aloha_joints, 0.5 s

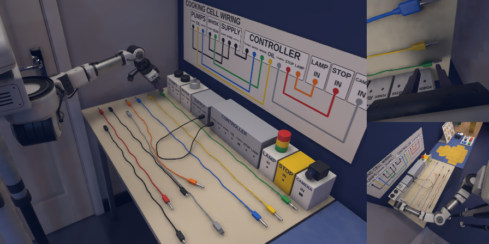R joints -78 78 79 71 -79 -69 8, 805 423 47, 47 0 -88, -1 100 0, 40. Torso joints 580. Base. Camera 237 -749 715, 43 71 -56, 86 -52 0
[-1.353, 1.364, 1.379, 1.246, -1.378, -1.200, 0.144, 0.36, 0.580, 0.000, 0.000, 0.000]

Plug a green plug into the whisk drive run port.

[-1.319, 1.348, 1.409, 1.193, -1.375, -1.152, 0.159, 0.36, 0.580, 0.000, 0.000, 0.000]
